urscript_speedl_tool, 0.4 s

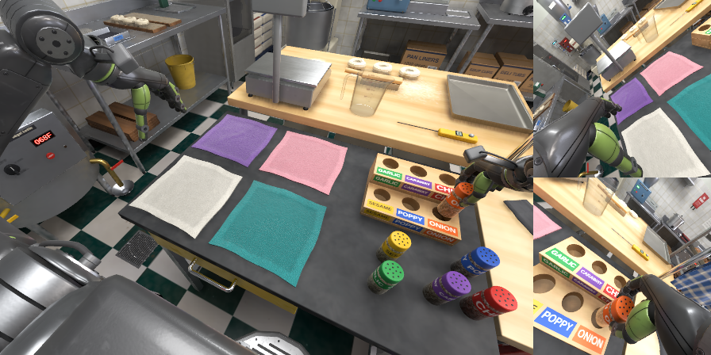R 485 441 340, 0 100 0, 44 0 90, 37, tips 16 19 124, 24 71 125, 6 71 125, -10 43 56, -22 42 51. L -225 283 420, 0 100 0, -42 0 -91, 96, tips 15 12 123, 21 -106 124, 4 -106 125, -13 -107 122, -28 -104 102. Base. Head 25 48. Camera 1411, 0 74 67, 100 0 0

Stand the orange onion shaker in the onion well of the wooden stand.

speedl(in_tool([0.004, -0.001, 0.024, 0.00, 0.00, 0.00]), a=5) # right
rq_move(196) # right
set_thumb([0.000, 0.000, 0.000]) # right
set_index([0.000, 0.000, 0.000]) # right
set_middle([0.000, 0.000, 0.000]) # right
set_ring([0.000, 0.000, 0.000]) # right
set_little([0.000, 0.000, 0.000]) # right
speedl(in_tool([0.000, 0.000, 0.000, 0.00, 0.00, 0.00]), a=5) # left
rq_move(0) # left
set_thumb([0.000, 0.000, 0.000]) # left
set_index([0.000, 0.000, 0.000]) # left
set_middle([0.000, 0.000, 0.000]) # left
set_ring([0.000, 0.000, 0.000]) # left
set_little([0.000, 0.000, 0.000]) # left
set_base([0.000, 0.000, 0.000])
set_head([0.00, 0.00])
